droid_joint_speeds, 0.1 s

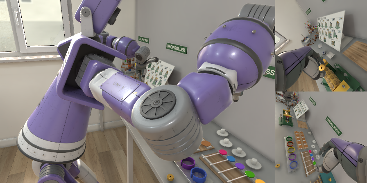R joints 85 82 -33 106 105 -85 -14, 422 -349 393, 0 0 -100, 76 65 0, 37, tips 15 21 124, 23 73 125, 6 73 125, -10 40 66. L joints 133 69 -123 123 62 -100 129, 417 371 216, 1 0 -100, -23 -97 0, 19, tips 15 -30 124, 24 -64 125, 5 -64 125, -10 -42 56. Torso joints 473. Base. Camera -26 -740 592, 32 88 -35, 94 -34 1

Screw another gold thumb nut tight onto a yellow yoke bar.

[0.00, -0.01, 0.00, -0.02, -0.01, 0.00, -0.01, 0.61, 0.000, 0.000, 0.000, 0.000, 0.000, 0.000, 0.000, 0.000, 0.000, 0.000, 0.000, 0.000, 0.00, 0.50, -0.01, 0.10, -0.14, -0.15, 0.00, 0.96, 0.000, 0.000, 0.000, 0.000, 0.000, 0.000, 0.000, 0.000, 0.000, 0.000, 0.000, 0.000, 0.000, 0.000, 0.000, 0.00]
